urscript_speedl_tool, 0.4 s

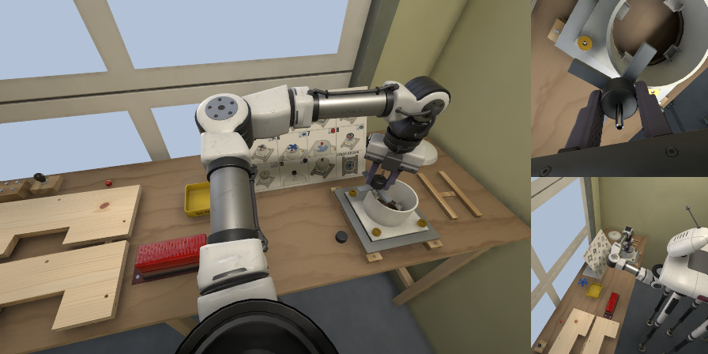R 287 433 389, 0 100 -1, 88 0 -47, 32. Base. Camera 600, 0 73 68, 100 0 0

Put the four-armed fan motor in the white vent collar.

speedl(in_tool([0.071, 0.110, 0.025, -0.01, 0.00, 0.18]), a=5)
rq_move(255)
set_base([0.000, 0.000, 0.000])
